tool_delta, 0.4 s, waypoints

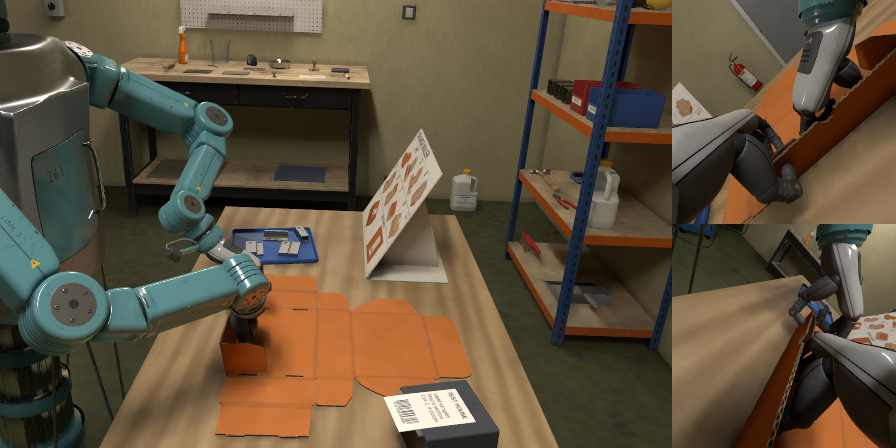R -149 658 987, 1 100 1, 0 -1 100, 26, tips 16 19 106, 16 75 107, 6 44 74. L -158 621 1083, 10 99 -1, -99 10 3, 13, tips 16 -25 106, 18 -63 105, 6 -44 72. Base. Camera 657, 1 38 93, 100 -4 0

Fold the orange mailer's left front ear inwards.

R501499512502501500508t498498502i497512505m500500500 L500504500495500496487t503481494i502512497m500500497 B500500500
